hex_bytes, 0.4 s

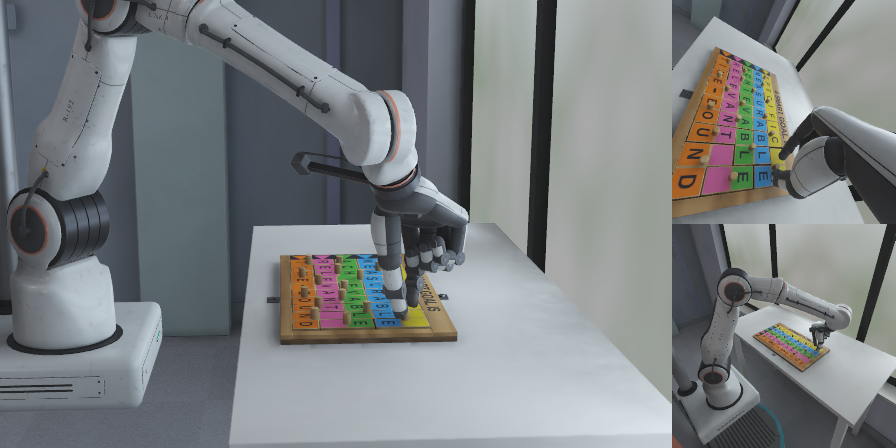R 96 400 1332, 2 100 2, 46 -3 89, 8, tips 21 45 177, 22 88 178, 9 61 100, -14 56 90, -30 55 81. Base. Camera 448, 0 22 98, 100 0 0

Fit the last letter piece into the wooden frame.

835791557806806847F2A8008008008008008007F58098217F480E81D7FD80B81E800800800
